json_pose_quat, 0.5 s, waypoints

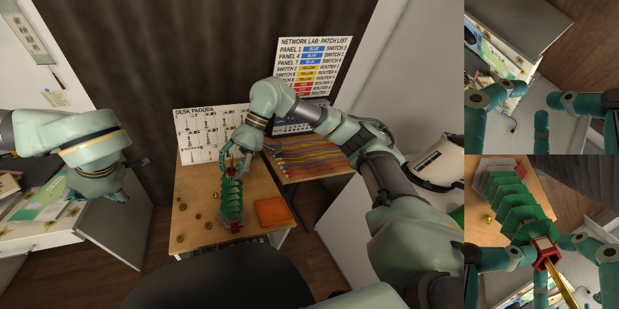R 422 -103 262, -22 45 -87, -42 76 50, 33, tips 0 -14 132, 25 14 147, -27 14 148. L 410 238 289, 32 46 -83, -46 -69 -56, 29, tips 0 14 133, 23 -13 147, -23 -13 147. Base. Camera 108 -21 613, 73 -18 -66, -24 -97 0
{"right": {"position": [0.422, -0.103, 0.262], "rotation": [0.056, 0.237, -0.936, -0.253], "gripper": 0.033, "thumb": [0.000, -0.014, 0.132], "index": [0.025, 0.014, 0.147], "middle": [-0.027, 0.014, 0.148]}, "left": {"position": [0.410, 0.238, 0.289], "rotation": [0.278, -0.915, 0.277, -0.089], "gripper": 0.029, "thumb": [0.000, 0.014, 0.133], "index": [0.023, -0.013, 0.147], "middle": [-0.023, -0.013, 0.147]}, "base": [0.000, 0.000, 0.000]}

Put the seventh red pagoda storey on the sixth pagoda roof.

{"right": {"position": [0.430, -0.116, 0.285], "gripper": 0.032, "index": [0.025, 0.015, 0.147], "middle": [-0.025, 0.013, 0.148]}, "left": {"gripper": 0.028, "middle": [-0.022, -0.013, 0.147]}}
